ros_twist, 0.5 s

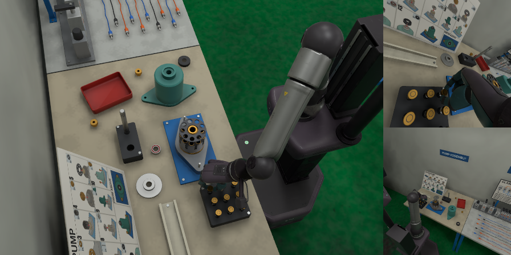R 472 221 920, 0 0 -100, 87 -50 0, 7, tips 15 32 124, 15 63 125, 6 43 75, -10 40 66, -21 39 60. Base. Camera 686 576 2022, -17 -46 -87, -96 28 4

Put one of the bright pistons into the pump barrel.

twist: {linear: {x: 0.000, y: 0.000, z: 0.000}, angular: {x: 0.00, y: 0.00, z: 0.00}}
gripper: {position: 0.000}
thumb: {thumb_x: 0.003, thumb_y: 0.020, thumb_z: -0.008}
index: {index_x: 0.003, index_y: -0.017, index_z: -0.005}
middle: {middle_x: 0.000, middle_y: 0.000, middle_z: -0.006}
ring: {ring_x: 0.000, ring_y: -0.001, ring_z: -0.006}
little: {little_x: 0.000, little_y: 0.001, little_z: -0.005}
cmd_vel: {linear: {x: 0.000, y: 0.000}, angular: {z: 0.000}}
